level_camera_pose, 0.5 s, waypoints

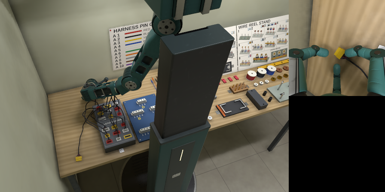R -275 1121 1007, -3 91 41, 6 41 -91, 43, tips 0 -30 137, 26 15 137, -26 15 137. Base. Camera 1924, 1 75 67, 100 -2 0
R431780502497591541506541409043t500500500i500500500m500500500 B500500500

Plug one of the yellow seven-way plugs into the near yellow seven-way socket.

R432785504497591541507541409043
